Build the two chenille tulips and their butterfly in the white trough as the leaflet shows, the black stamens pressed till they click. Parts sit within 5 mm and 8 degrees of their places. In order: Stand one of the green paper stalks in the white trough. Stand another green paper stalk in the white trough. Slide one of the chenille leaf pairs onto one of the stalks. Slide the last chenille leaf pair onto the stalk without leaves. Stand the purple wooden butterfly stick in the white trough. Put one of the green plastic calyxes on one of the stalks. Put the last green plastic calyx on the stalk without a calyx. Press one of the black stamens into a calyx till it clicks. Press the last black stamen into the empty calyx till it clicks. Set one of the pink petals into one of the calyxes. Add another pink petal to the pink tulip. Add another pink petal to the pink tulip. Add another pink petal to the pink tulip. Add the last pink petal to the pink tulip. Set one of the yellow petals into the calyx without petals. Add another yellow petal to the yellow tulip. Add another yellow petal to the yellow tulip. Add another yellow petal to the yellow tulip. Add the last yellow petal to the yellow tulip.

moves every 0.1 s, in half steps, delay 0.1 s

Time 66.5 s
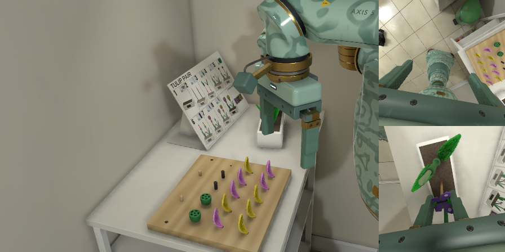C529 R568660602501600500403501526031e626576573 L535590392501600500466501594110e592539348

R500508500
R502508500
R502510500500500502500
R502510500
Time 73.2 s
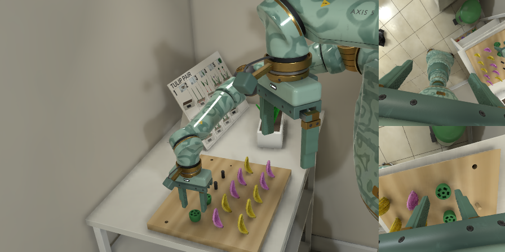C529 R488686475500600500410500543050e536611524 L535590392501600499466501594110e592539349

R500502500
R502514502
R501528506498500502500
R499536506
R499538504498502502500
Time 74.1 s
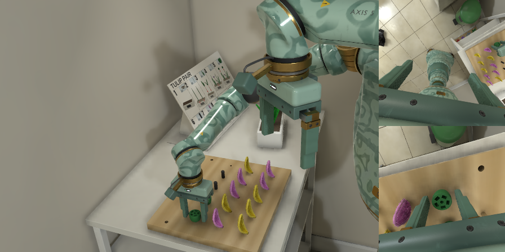C529 R488696475499600498410500544050e537616522 L535590392501600500466501594110e592539349

hold
R502498500500500500481
hold
hold
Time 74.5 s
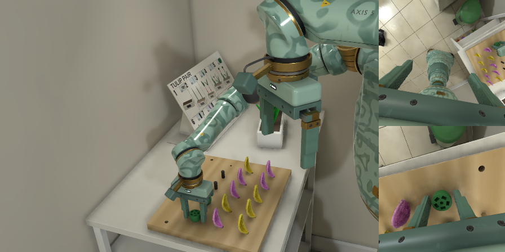C529 R488696475499600498410500544034e538616523 L535590392501600500466501594110e592539349

R500500500500500500496
R500500500500500500496
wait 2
R500480500
R500458500
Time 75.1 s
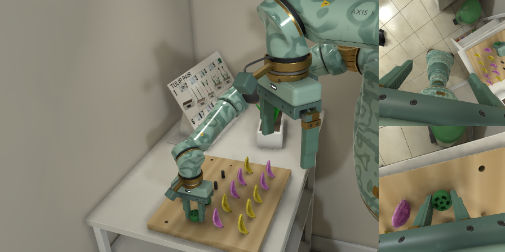C529 R488696475499600498410500544033e537616522 L535590392501600500466501594110e592539349

R500434500
R502420500
R502430500500500500500
R502452500
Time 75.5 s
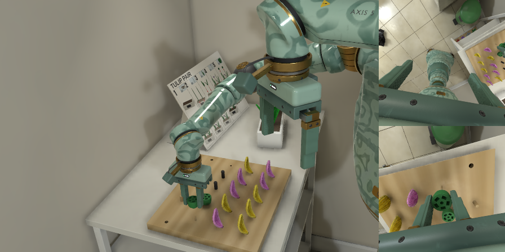C529 R488681475498600498410499544033e536609527 L535590392501600500466501594110e592539349

R500474500
hold
hold
hold
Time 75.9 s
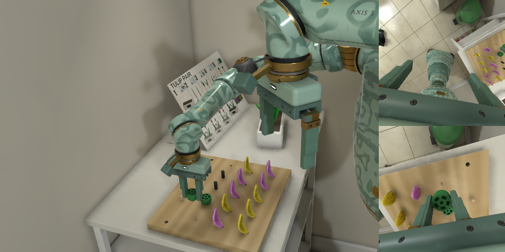C529 R488677475499600498410500544033e536606528 L535590392501600500466501594110e592539349

B495500500
B483501499
B469502498
B461502498
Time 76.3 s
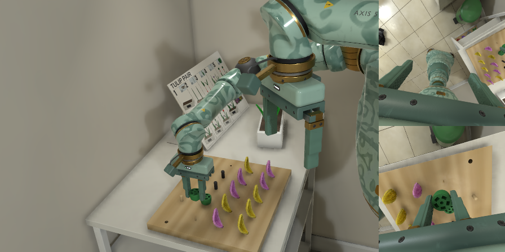C529 R492677477500600499410500544033e539606529 L538590393501600500466501594110e595539350

B463502498
B473502498
hold
hold
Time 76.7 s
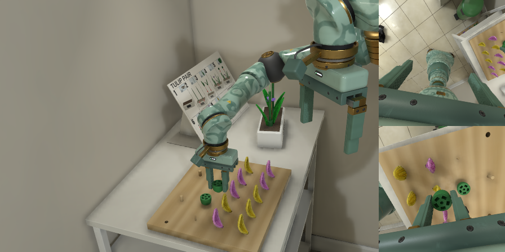C529 R507676482498600498411499545033e554606534 L554589399500600499467501594110e609539354

hold
hold
hold
hold
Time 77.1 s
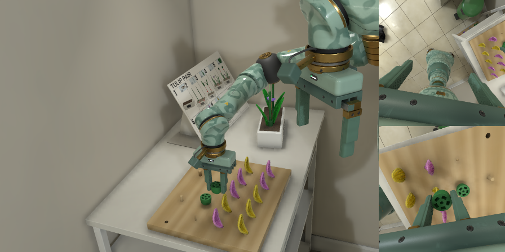C529 R506677482499600498411500545033e554606534 L552590398501600500467501594110e609539354

hold
hold
hold
hold
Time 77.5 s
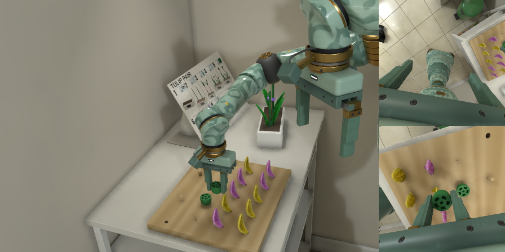C529 R506677482499600498411500545033e554606534 L552590398501600500467501594110e609539354

R507478509500502500500
R512460524500504500500
R526446549500510500500
R539440569500514500500
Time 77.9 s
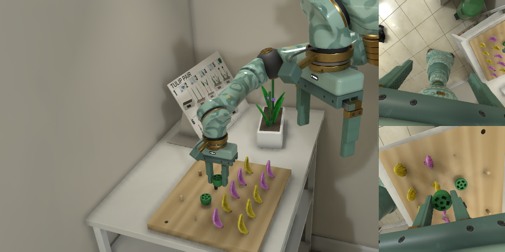C529 R508671485498600498412499547033e555604537 L552590398501600500467501594110e609539354

R547442583500516498500
R550448590500518498500
R551454592500520498500
R551458592500520498500
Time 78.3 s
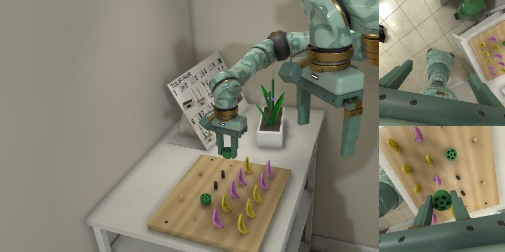C529 R518659503498600499418499558033e565596555 L552590398501600500467501594110e609539354

R551458594500518498500
R553460594501520496500
R555464596500520498500
R553466596500520498500
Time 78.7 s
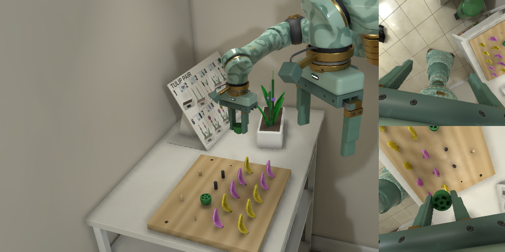C529 R529650524498600499428500569033e581589570 L552590398501600500467501594110e609539354

R555466596500520498500
R555468594500518498500
R555468596500518498500
R555470596500520498500e590476517
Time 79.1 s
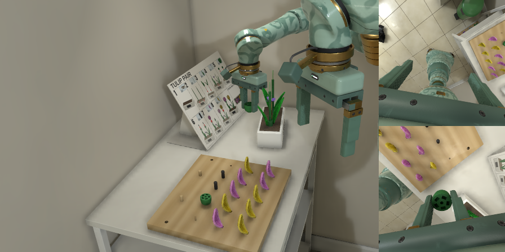C529 R541643545499600499438500579033e602580579 L552590398501600500467501594110e609539354

R554472598500520498500e585478510
R555476596500520498500e579474503
R555478596500520498500e575474499
R553478596500520498500e563484497
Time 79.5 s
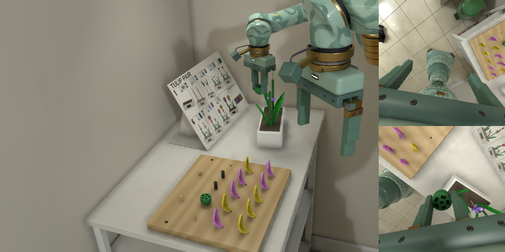C529 R553637566499600499451500587033e621575581 L552590398501600500467501594110e609539354

R551484592502518498500
R547494583502516500500
R533502558500512500500
R519508534500508500500
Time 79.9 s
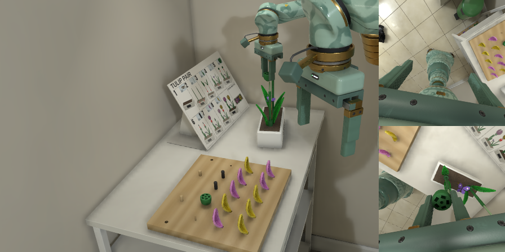C529 R563635585499600500463500593033e633571580 L552590398501600500467501594110e609539354

R510508516
R505504507
hold
hold
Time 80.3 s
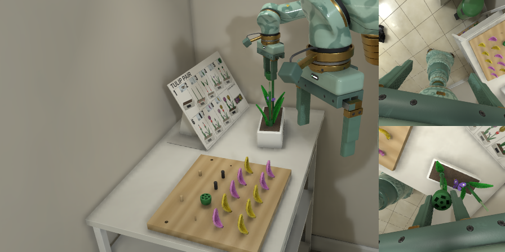C529 R565636588499600500465500594033e636571580 L552590398501600500467501594110e609539354

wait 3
R500500500500502498500
R498500500500506498500
R498500500500506500500
R498502500500506500500
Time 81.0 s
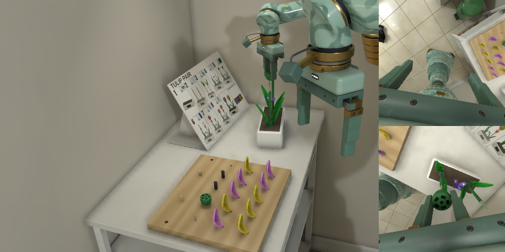C529 R565636588500600500467500594033e635571580 L552590398501600499467501594110e609539354

R498502498500508500500
R498500498500508500500
R498500500500506498500
R496502499500506498500
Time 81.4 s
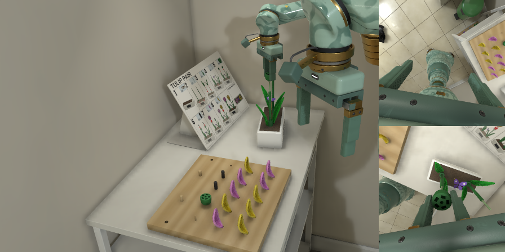C529 R564637588500600500472500596033e634571580 L552590398501600499467501594110e609539354

R498502500500506500500
R502504500
R504504499500500500500
R504504499
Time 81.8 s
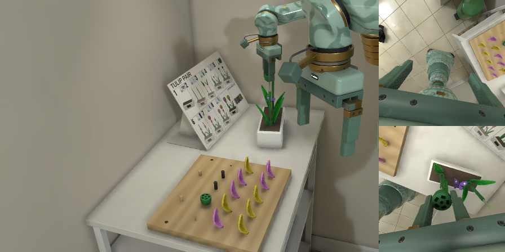C529 R564638588501600500476501597033e634571580 L552590398501600499467501594110e609539354

R504504501
R504504501
R502506500
R500508500e498510502
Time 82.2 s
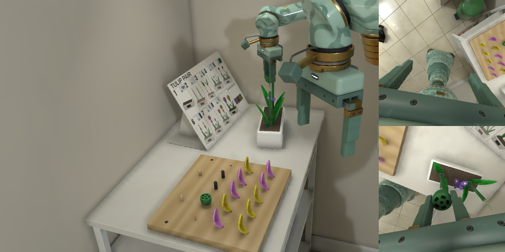C529 R564639588501600500476501597033e634572580 L552590398501600500467501594110e609539354

R498508500
R500508500
R500508500
R500510498
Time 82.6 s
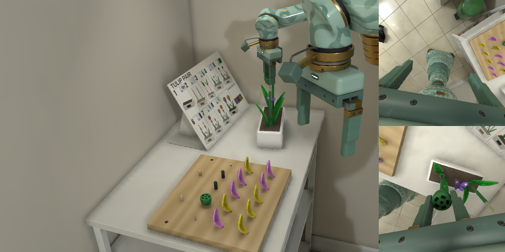C529 R564641588501600500476501597033e634573580 L552590398501600500467501594110e609539354

R502510500
R502508500
R500508500
R500508500
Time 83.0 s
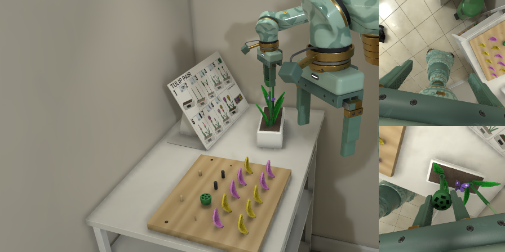C529 R564643588501600500476501597033e633574580 L552590398501600500467501594110e609539354

R500508500
R500510500
R502510500
R502508498
